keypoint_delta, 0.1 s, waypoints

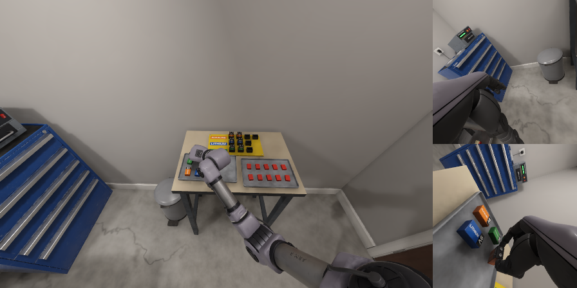R -89 605 510, 2 78 63, -97 -13 20, 13, tips 15 25 124, 22 63 126, 5 43 72, -11 40 65, -27 38 58. L -394 663 -90, 0 100 0, 66 0 -75, 96, tips 15 12 123, 26 -105 124, 5 -106 125, -16 -106 122, -40 -102 103. Base. Head -41 45. Camera 655, 0 70 71, 100 0 0

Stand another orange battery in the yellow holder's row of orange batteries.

R503481532491527454500530454t501502500i500498500m500500501r500501500l500500500 L500500501 B500500500 E503501
